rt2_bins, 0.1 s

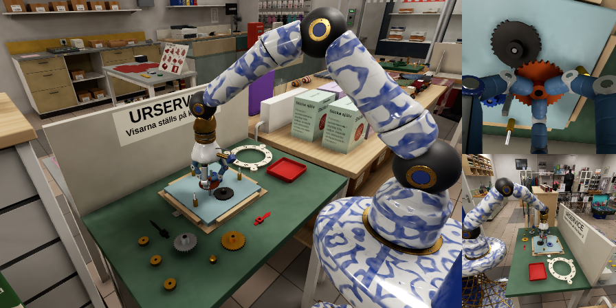R 540 180 74, 0 1 -100, 34 94 1, 14, tips 0 -15 132, 14 8 132, -12 7 132. Base. Camera 11 580 549, 63 -60 -49, -70 -72 -2

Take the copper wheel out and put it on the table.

0 128 128 139 128 128 128 255 128 129 127 126 127 126 129 127 127 128 128 128
